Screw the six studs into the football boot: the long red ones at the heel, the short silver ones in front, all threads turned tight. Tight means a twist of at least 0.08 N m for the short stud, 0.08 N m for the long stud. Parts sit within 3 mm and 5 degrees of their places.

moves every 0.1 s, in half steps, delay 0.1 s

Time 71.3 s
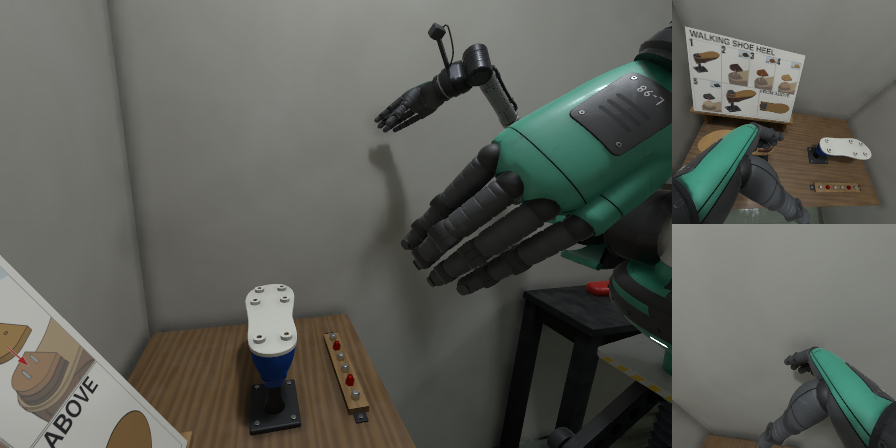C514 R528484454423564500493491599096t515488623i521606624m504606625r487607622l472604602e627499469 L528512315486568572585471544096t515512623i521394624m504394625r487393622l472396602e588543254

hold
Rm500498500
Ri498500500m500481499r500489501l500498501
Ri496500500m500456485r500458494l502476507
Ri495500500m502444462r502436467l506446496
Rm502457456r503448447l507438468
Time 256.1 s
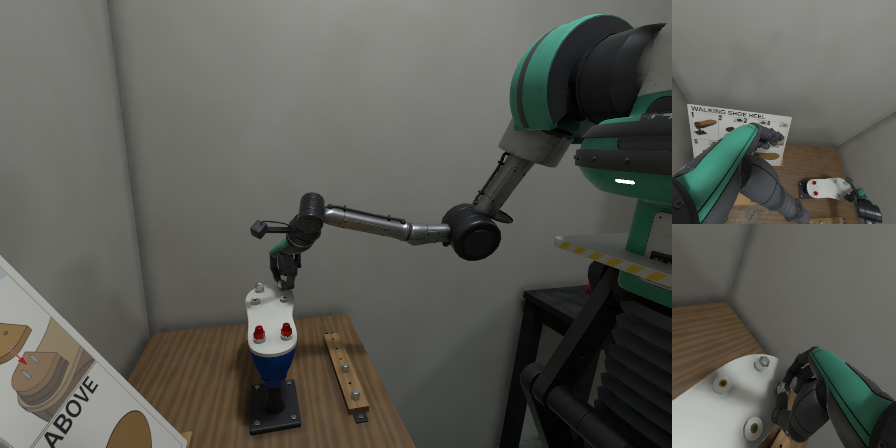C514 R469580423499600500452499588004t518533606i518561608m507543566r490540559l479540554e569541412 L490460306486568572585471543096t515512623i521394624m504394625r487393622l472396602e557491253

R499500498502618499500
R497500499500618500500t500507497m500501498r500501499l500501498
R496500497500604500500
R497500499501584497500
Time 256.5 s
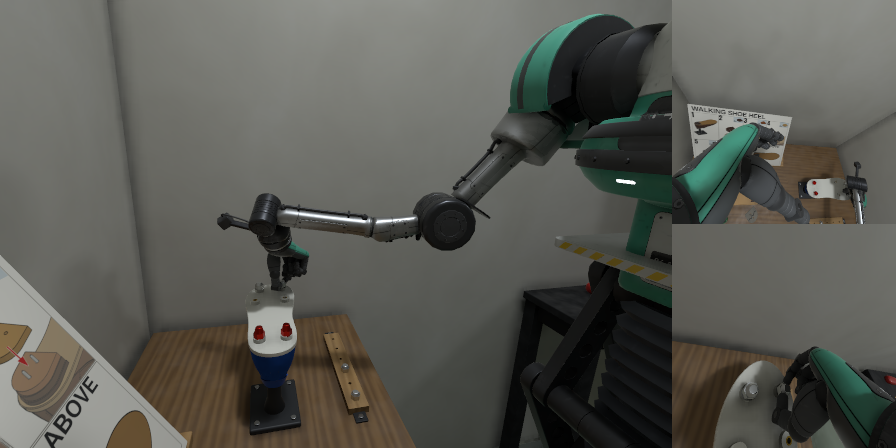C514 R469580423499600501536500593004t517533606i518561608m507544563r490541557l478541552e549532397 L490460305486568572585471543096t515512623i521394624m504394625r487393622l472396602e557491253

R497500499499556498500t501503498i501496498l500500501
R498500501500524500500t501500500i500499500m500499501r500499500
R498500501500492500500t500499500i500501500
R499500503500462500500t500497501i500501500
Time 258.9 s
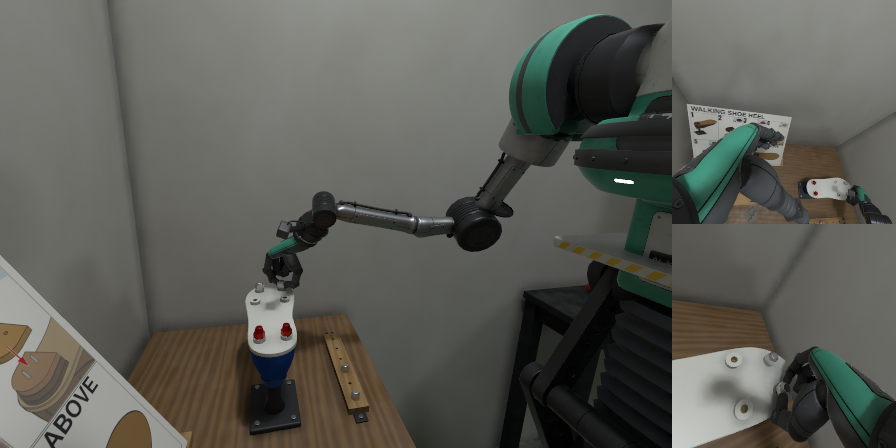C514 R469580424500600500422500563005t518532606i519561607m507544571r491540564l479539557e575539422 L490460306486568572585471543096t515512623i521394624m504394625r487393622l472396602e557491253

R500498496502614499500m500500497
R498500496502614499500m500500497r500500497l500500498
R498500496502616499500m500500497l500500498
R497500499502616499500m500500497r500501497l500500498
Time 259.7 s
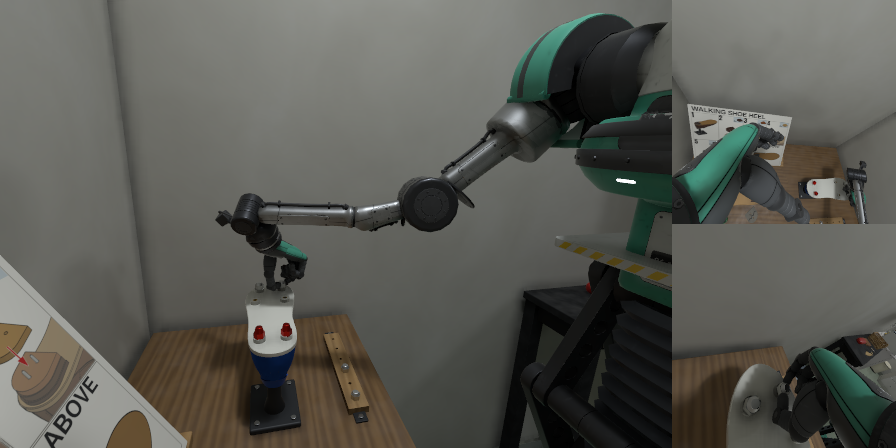C514 R469580423500600501560499580005t517533606i518561608m507544564r490541558l479540552e540524395 L490460305486568572585471543096t515512623i521394624m504394625r487393622l472396602e557491253

R499500503500492500500t500499500i500501500
R499500503500462500500t500497501i500501500
R500500504500432500500t500497501i500502500
R502500504500406500500t500496501i499503499e587574534
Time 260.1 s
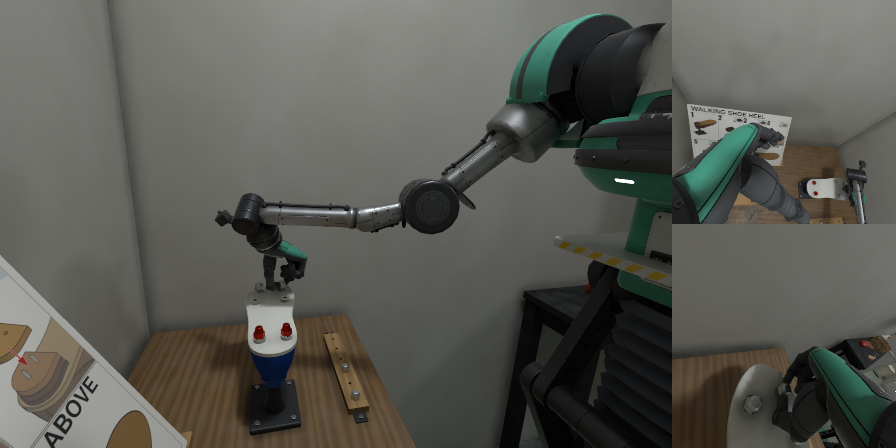C514 R469580423499600501548499588007t517531607i518562608m507544566r490540559l479540553e541525394 L490460306486568572585471543096t515512623i521394624m504394625r487393622l472396602e557491253

R502500504499390498500t500497500i499504500
R503500501499384498500t500498499m500500502r500500502l500500501
R501500502498384501500i500502500
R499500503498384501500m500500504r500500503l501499502e585518588
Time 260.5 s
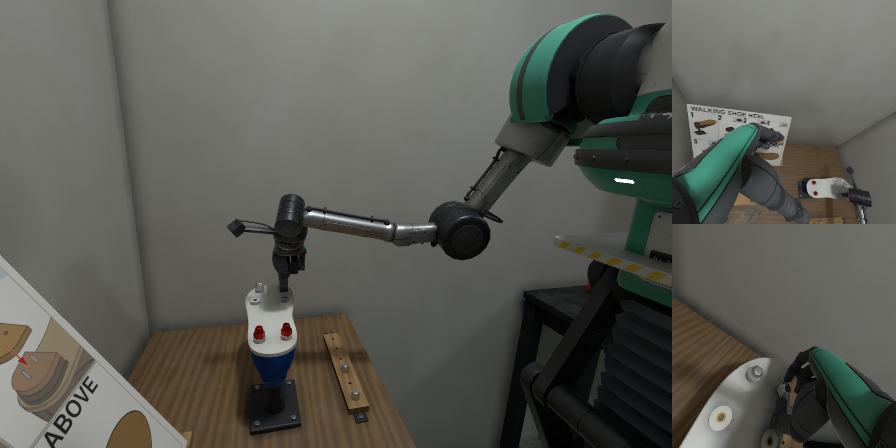C514 R469580423500600501469499595012t517527606i517566608m507544567r490540560l478540554e560538404 L490460306486568572585471543096t515512623i521394624m504394625r487393622l472396602e557491253

R499498503498384501500m500499505r500501503l501498503
R498498501498384501500m500500505r500501503
R497498504496396502500t501505500i501495500m500500504r500500504l500500504e536468596
R497498504496416502500
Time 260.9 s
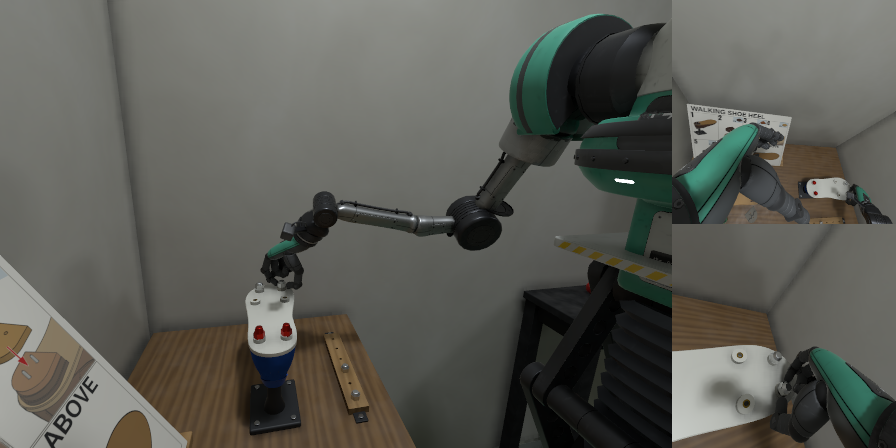C514 R469580423501600502408500539013t517527606i518567608m507543572r490541563l479538557e575539423 L490460306486568572585471543096t515512623i521394624m504394625r487393622l472396602e557491253

R497498504496446502500i500495500
R497498504496476502500t500502500i500499500
R499498503t500501500
Rt500498500i501498499
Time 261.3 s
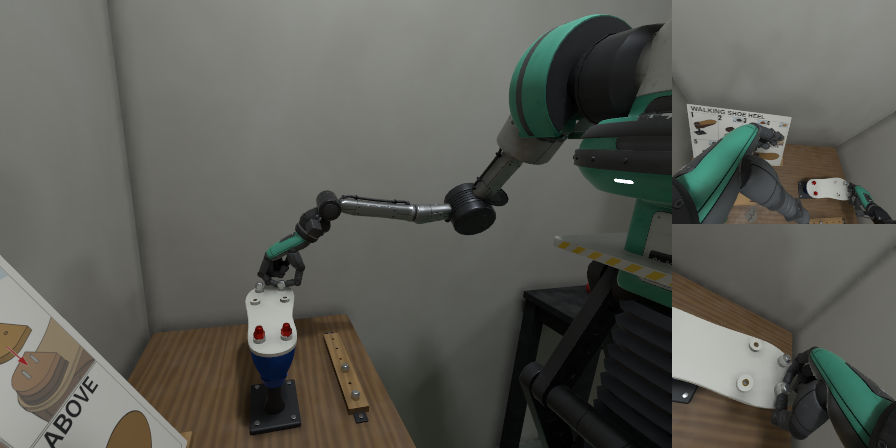C514 R469580423500600501400500506006t518532606i518562608m507544574r490540566l479539559e577534435 L490460306486568572585471543096t515512623i521394624m504394625r487393622l472396602e557491253

Rt500501498i501495497m500500499r500500498l500500499
R501500502500516500500t500504497i501492496m500500497r500500497l501500497
R501500502500540500500t501505497i501492496
R502500499500568500500t500506498i501491497m500500497r500500497
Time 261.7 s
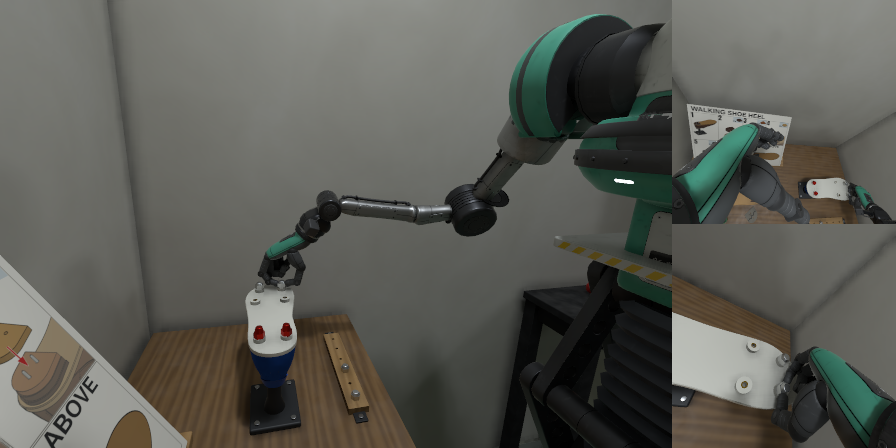C514 R469580423500600501401500514005t518532605i518561607m507544572r490540564l479539557e577534434 L490460306486568572585471543096t515512623i521394624m504394625r487393622l472396602e557491253

R504500498502596499500t500506498m500500497r500500497l500500498
R504500498502612499500m500500497l500500498
R501500497502616499500m500500497r500500497l500500498
R501500497502618499500m500500497r500500497l501501498
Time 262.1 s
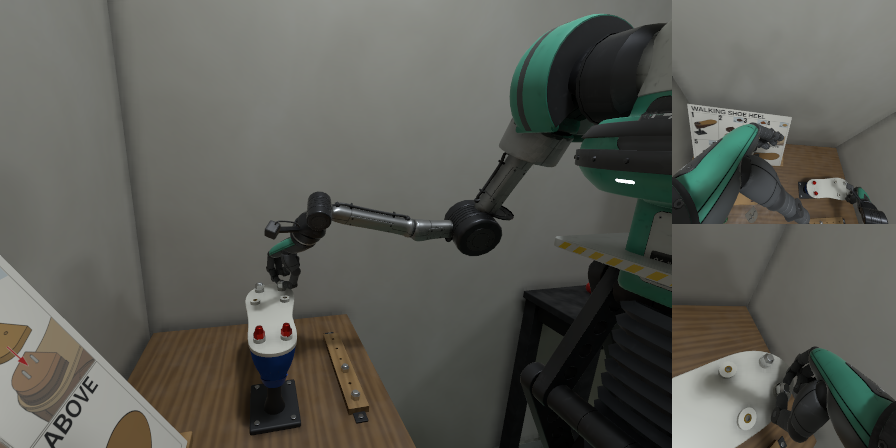C514 R469580423500600500435499576004t518532606i518560608m507544568r491540561l479539555e572540418 L490460305486568572585471543096t515512623i521394624m504394625r487393622l472396602e557491253

R501500497502618499500
R499502498500616500500m500500497r499501498l500501498
R497500499500616500500
R497500499501604497500
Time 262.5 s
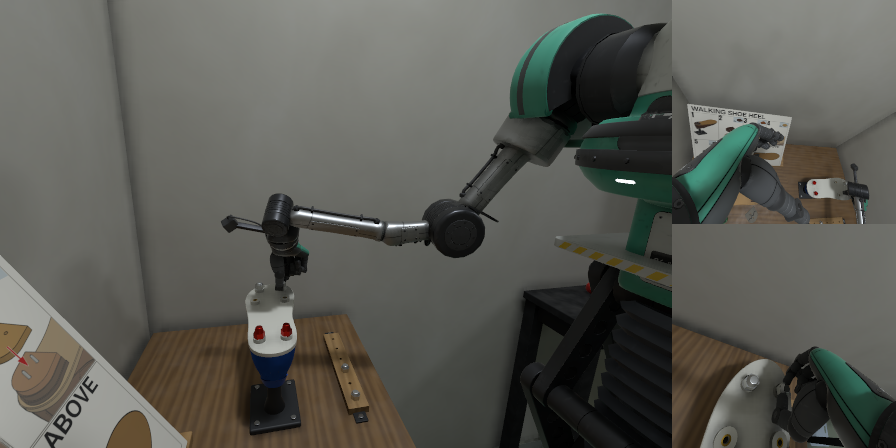C514 R469580423498600501516500599004t517532606i518560608m507544565r490540558l479540552e555536399 L490460305486568572585471543096t515512623i521394624m504394625r487393622l472396602e557491253

R497500499501584497500m500501498r500501499l500501499
R497500499500556500500t501503499i501496498m500501499
Rt501500500i500499500m500500501r500500501l500500501
R499500503498492501500t500499500i500501500r500499501l500499501
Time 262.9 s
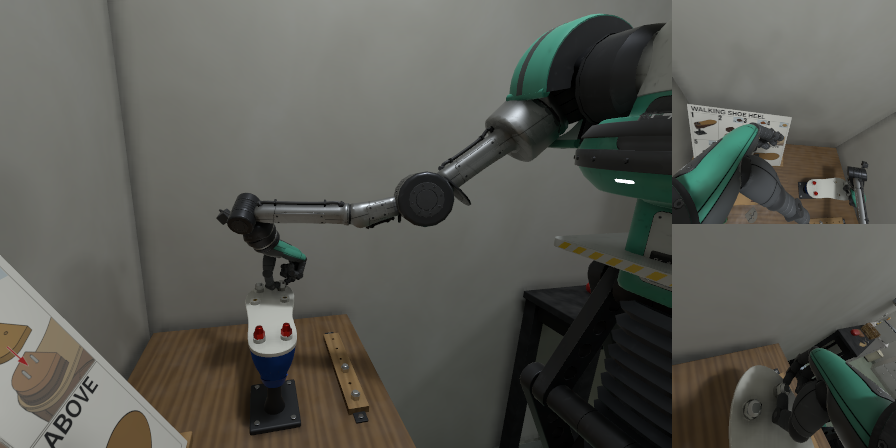C514 R469580423499600502564499576005t517532606i518561608m507545563r490541557l478541551e538522394 L490460306486568572585471543096t515512623i521394624m504394625r487393622l472396602e557491253

R499500503499462498500t500498501i500502500
R499502503499432498500t500497500e560560516
R502502504498408501500t500496500i500503500
R502500504498392501500t500496499i499505499m500499503r500500502l501500502e599570551
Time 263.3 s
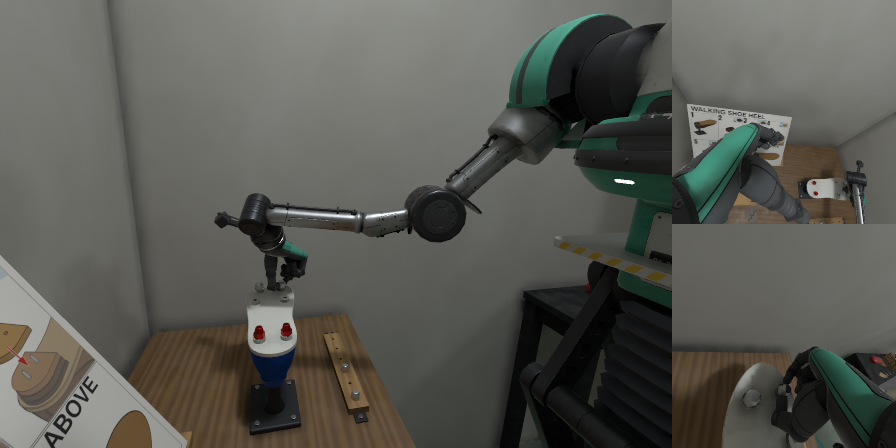C514 R469580423500600501533499594008t517530607i518563609m507544565r490540558l478540553e544528395 L490461305486568572585471543096t515512623i521394624m504394625r487393622l472396602e557491253

R502498504500388500500t500497500i499504499m500500506r500500504l501498503e596550572
R501500502500386500500t500499500m500500506r500499504l501499505
R500500500498386501500t500501500m499500506r500500502
R499500503498386501500t500501500r500500502l500500503e573500594
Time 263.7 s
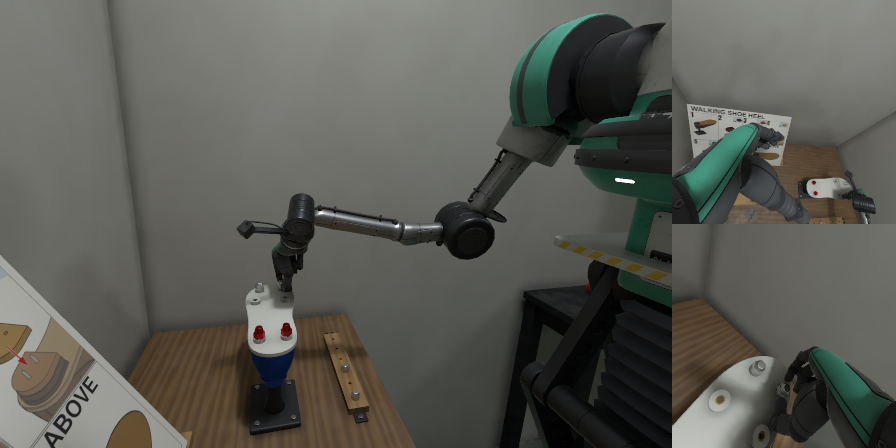C514 R469580423500600501452499587014t517526606i517567608m507544570r490540562l479539556e564540409 L490460306486568572585471543096t515512623i521394624m504394625r487393622l472396602e557491253

R497498504498388501500m500500503r500500502
R497498504498400501500t500501500i500499500r500500504l500500502
R497498504497420504500t500504499i500496499m500500499r500501501l500501500
R497496504497448504500t500505500i500495500m500500501r500501502l500500501
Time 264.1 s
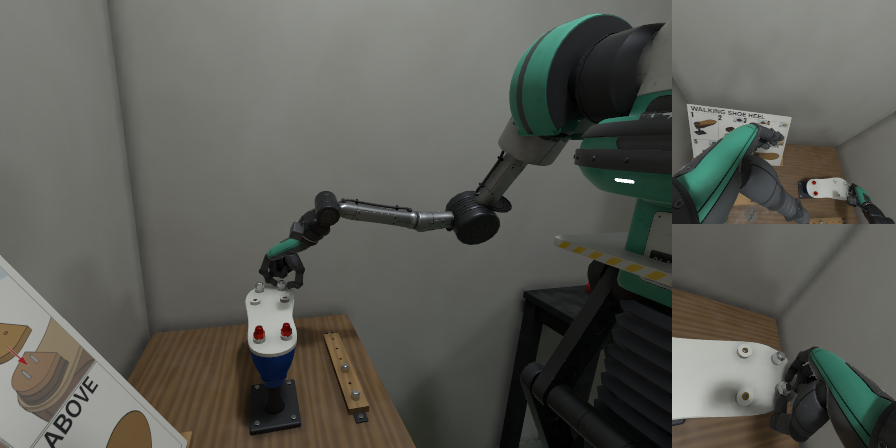C514 R469580423501600502404500528012t517528606i517567608m506543574r490540565l479539559e576537428 L490460306486568572585471543096t515512623i521394624m504394625r487393622l472396602e557491253

R497498504498478501500
R499498503i500496501m500500501
Ri500495500
R501500502498518501500t500497500i500499500
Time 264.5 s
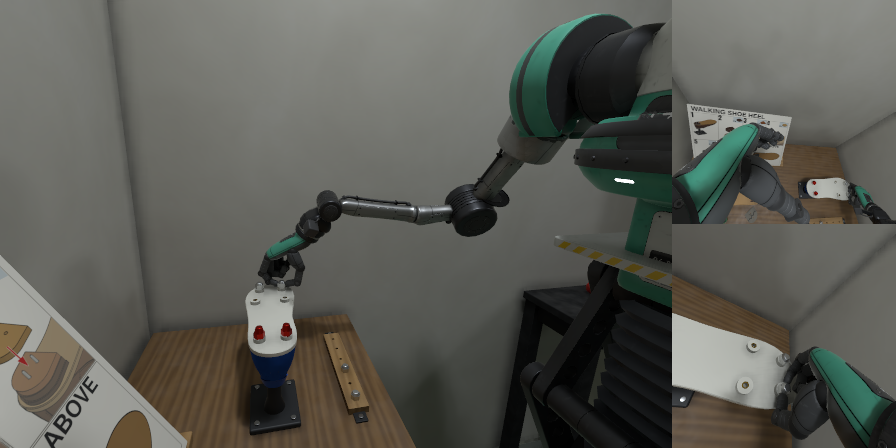C514 R469580423500600502401500512005t517532607i518562608m506543574r490541566l478539560e577534434 L490460306486568572585471543096t515512623i521394624m504394625r487393622l472396602e557491253

R501500502498546501500t501500499i501497498m500500499r500500499l500501499
R503500501500576500500t501504497i501495496m500500497r500500497l501500497
R502500499500600500500t501507497i502493496l501501497e467528420
R501500497502612499500m500500497r500500497
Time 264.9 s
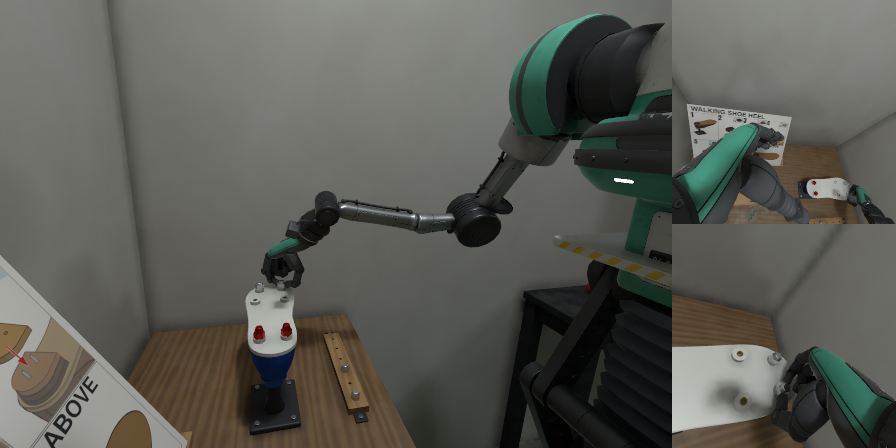C514 R469580423500600500414500551005t518532605i518561607m506543572r490541564l479539558e576538426 L490460306486568572585471543096t515512623i521394624m504394625r487393622l472396602e557491253

R500498496502616499500t500506498i501492497m500500497r500500497l501500497
R500498496502608499500m500500497l500500498
R498498496502592499500t500507497m500500497r500500497l500500498
R498498496502564499500t500503498i501496498m500500499r500500499
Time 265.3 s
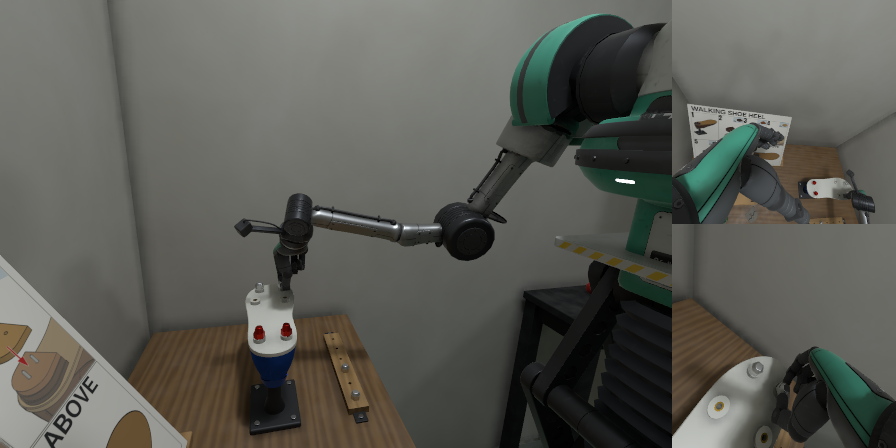C514 R470580423499600500477499597004t518532606i518560608m506543569r491540561l479539555e563540407 L490460306486568572585471543096t515512623i521394624m504394625r487393622l472396602e557491253

Rt501500500i501500500m500500502r500500501l500500501
R498498501500494500500t501499500i501501500
R498498501500468500500t500497501i500502500
R499500503500442500500t501496501i500502499r500500501e545516543
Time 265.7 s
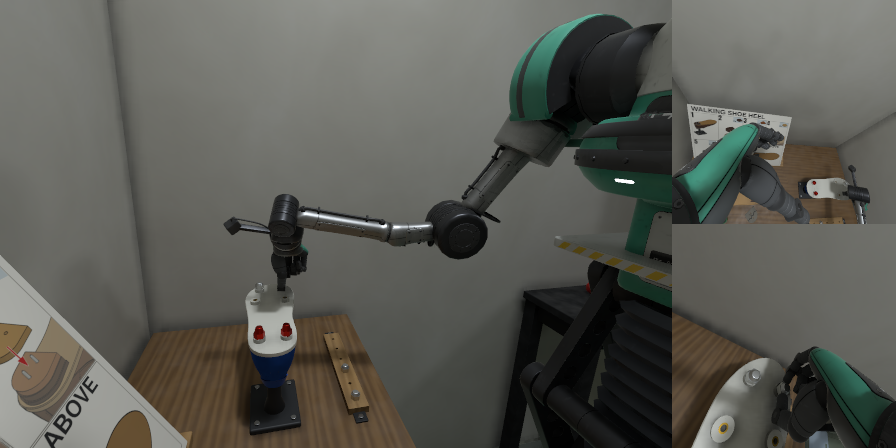C514 R469580423499600501490499599006t518532606i519562608m506543570r491540561l479540555e558537402 L490460306486568572585471543096t515512623i521394624m504394625r487393622l472396602e557491253

R500500504500418500500t500496500i500503499
R501500502500404500500t500498499i500504499m500500501r500500501l500500501
R501500502500398500500i499503500m500500502r500500502l500500502
R499498503498408501500t499505500i499496501m500500504r499500504l500500504e547488582
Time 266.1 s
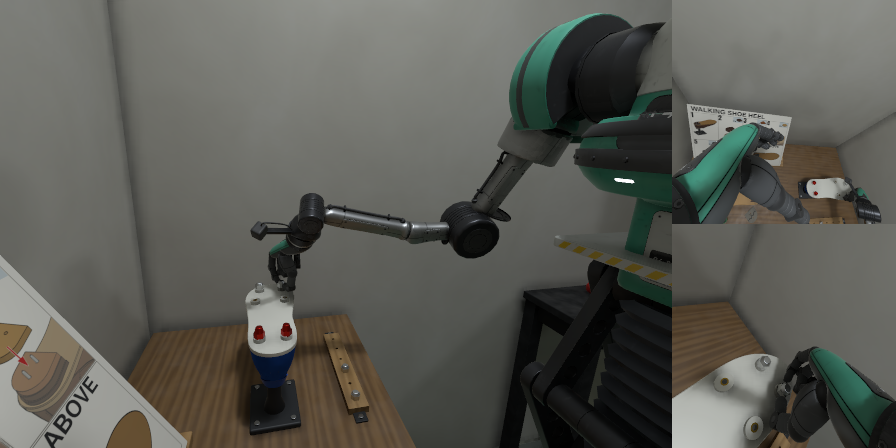C514 R469580423500600502434499575012t518528606i519566607m506543571r491540562l479540556e569540413 L490460306486568572585471543096t515512623i521394624m504394625r487393622l472396602e557491253

R499498503498428501500i500496501
R500498500498452501500t500504500i500495500
R500498500498478501500t501502500i501495500
Ri500499500
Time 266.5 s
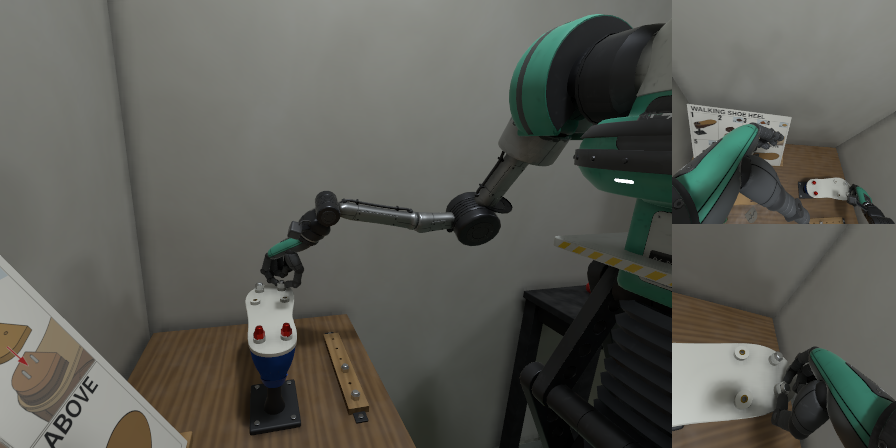C514 R469580423500600502407499537006t517532606i518562608m506543574r490540566l478539560e576538427 L490460306486568572585471543096t515512623i521394624m504394625r487393622l472396602e557491253

Rt500499499i500498499
Rt500502498i500496497m500500498r500500498l501500498
Rt500505497i501493496m500500497r500500497
Rm500500497l501500497
R502500499t501507497i502491496m500500497r500500497
Rt501506498m500500497r500500497l501500498
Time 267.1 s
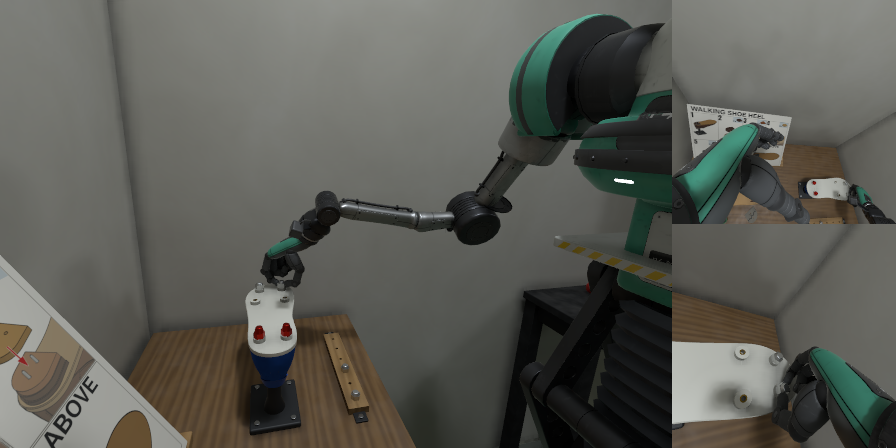C514 R469580423500600501407499537004t517532605i518561608m506543572r490540564l479540558e576537428 L490460306486568572585471543096t515512623i521394624m504394625r487393622l472396602e557491253

Rm500500497l500500498
Rm500500497r500500497l500500498
Rm500500497l500500498
R501500497500504500500t500508497i501490495m500500497r500501497l500501498
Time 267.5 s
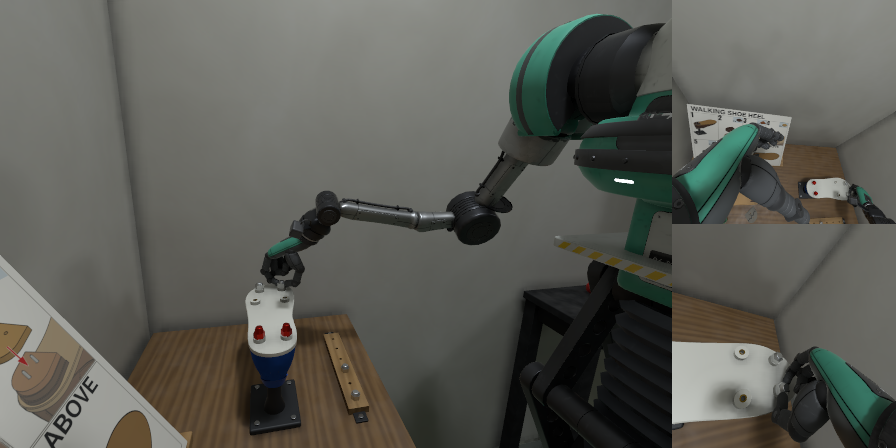C514 R469580423499600501407499537004t518533606i519561608m507543568r490540561l479540555e577537428 L490460306486568572585471543096t515512623i521394624m504394625r487393622l472396602e557491253

R504500498500532500500t501513494i502485492m500500497l500501498
R504500498500564500500t502514493i503484491m500501498r500501498l500501498
R504502498499590498500t501514493m500501498r500501498l500501498
R504502498501608497500
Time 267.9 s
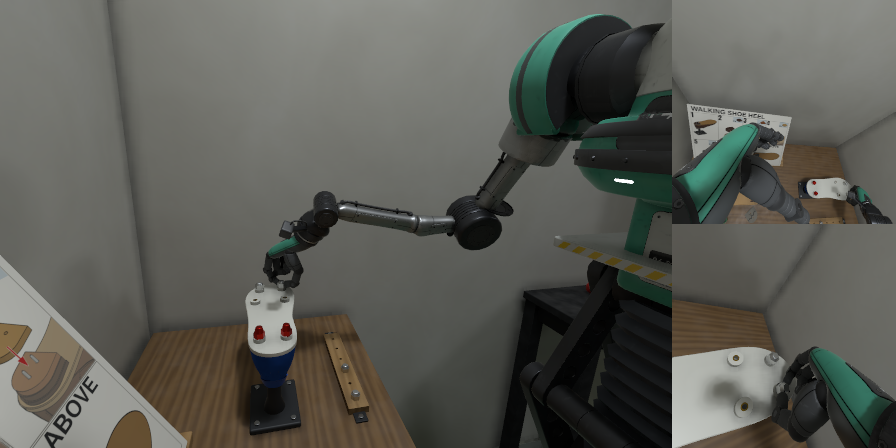C514 R469580423499600501418499558004t518533606i518561608m507544564r490541558l478541553e575540422 L490460306486568572585471543096t515512623i521394624m504394625r487393622l472396602e557491253

R503502496502616499500m500501499r500501499
R503502496502616499500r500501499e415474423
R503502496502602499500
R504502498502582499500
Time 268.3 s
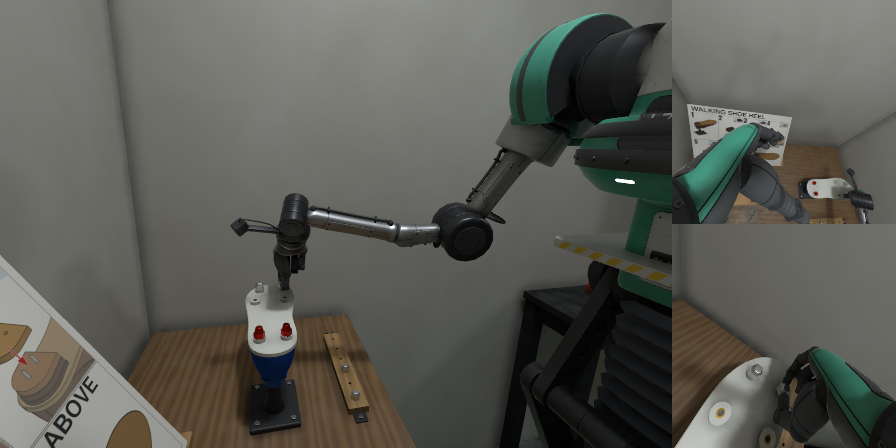C514 R469580423499600501486499599005t515533606i518561609m507545563r490542556l478541551e559538403 L490460305486568572585471543096t515512623i521394624m504394625r487393622l472396602e557491253

R504502498501548497500t506515492r500501500
R500502500499518498500t505512494i503487493
Rt501504498i501496498
Rt499500500i500501500r500499500
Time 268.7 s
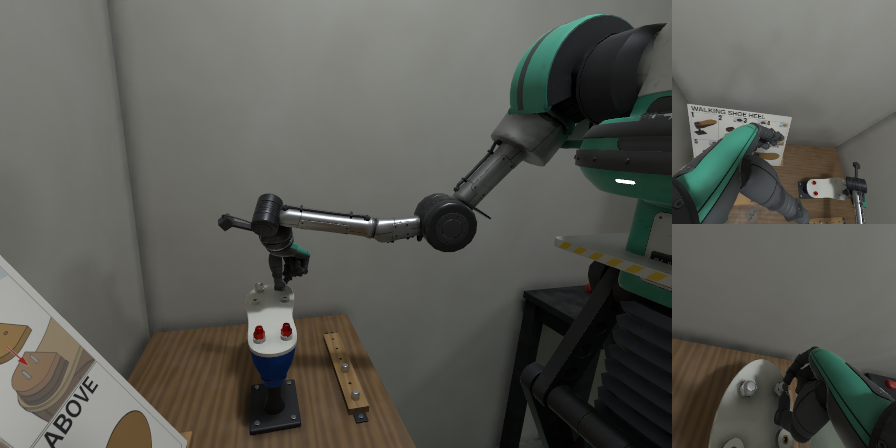C514 R470580423500600501525499597005t515533606i518560608m507545563r490543556l478541551e550533397 L490460306486568572585471543096t515512623i521394624m504394625r487393622l472396602e557491253

Rt498499500i499502500
Rt499497500i499503500
Rt500496500i499503500
Rt500494500i499506500m500499502r500500501l500499501
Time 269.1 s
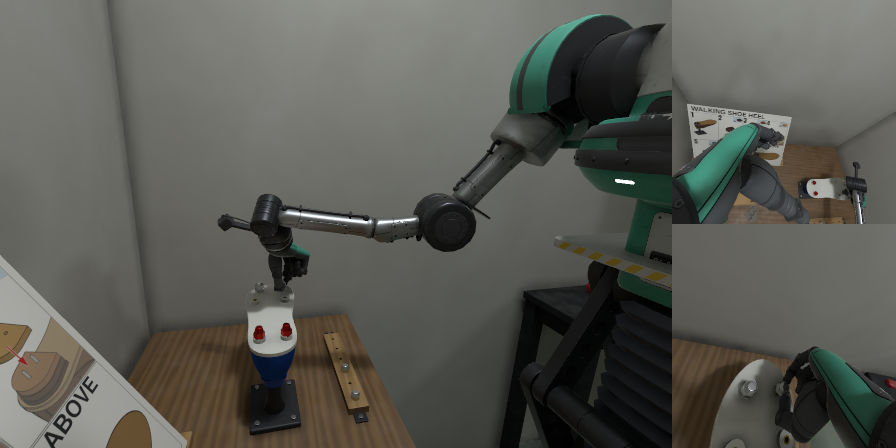C514 R470580423500600501525499597007t513532606i518562609m507545563r490542556l478541551e550533397 L490460306486568572585471543096t515512623i521394624m504394625r487393622l472396602e557491253

Rt502496500m500499505r500498503l500499504
Rt503498500i500503499m500498507r500499506l500499503
Ri500500499m500499507r500499504l501499506
Rm500500506r500500503l501499504
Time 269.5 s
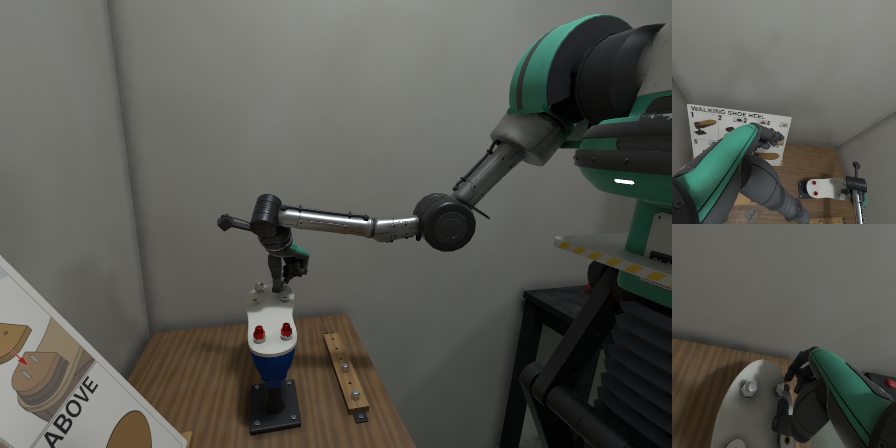C514 R470580423500600501525499597014t515526606i517568608m507544567r490540559l478540554e550533397 L490460306486568572585471543096t515512623i521394624m504394625r487393622l472396602e557491253

Rt501500500r500500502l501499504
Rr500500502
Rm500500501r500500502
Rr500500502l500500501
R500498500t500499500i500501500r500500502
